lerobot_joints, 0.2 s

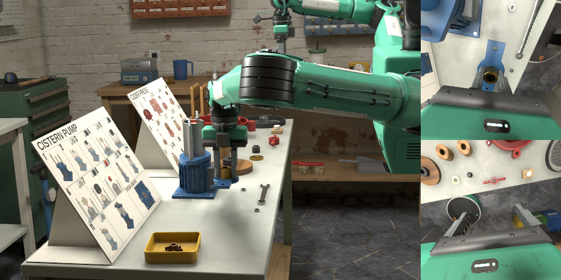R joints 7 115 9 101 -63 100 -167, 431 -546 322, 0 0 -100, 0 -100 0, 110. L joints 107 37 -108 110 -80 78 -19, 535 138 96, 0 1 -100, -100 -1 0, 30. Torso joints 579. Base. Camera 293 1576 521, 19 -96 -23, -98 -18 -4
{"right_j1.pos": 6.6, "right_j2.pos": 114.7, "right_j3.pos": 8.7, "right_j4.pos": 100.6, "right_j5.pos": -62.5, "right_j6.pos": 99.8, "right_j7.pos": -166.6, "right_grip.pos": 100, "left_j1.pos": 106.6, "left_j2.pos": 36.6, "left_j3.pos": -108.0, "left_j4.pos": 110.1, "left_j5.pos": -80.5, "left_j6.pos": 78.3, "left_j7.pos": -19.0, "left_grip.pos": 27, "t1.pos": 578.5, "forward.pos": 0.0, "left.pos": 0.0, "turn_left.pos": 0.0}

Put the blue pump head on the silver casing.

{"right_j1.pos": 6.7, "right_j2.pos": 114.6, "right_j3.pos": 8.7, "right_j4.pos": 100.6, "right_j5.pos": -62.6, "right_j6.pos": 99.8, "right_j7.pos": -166.5, "right_grip.pos": 100, "left_j1.pos": 110.6, "left_j2.pos": 34.2, "left_j3.pos": -105.0, "left_j4.pos": 106.2, "left_j5.pos": -75.0, "left_j6.pos": 82.5, "left_j7.pos": -20.6, "left_grip.pos": 1, "t1.pos": 578.8, "forward.pos": 0.0, "left.pos": 0.0, "turn_left.pos": 0.0}
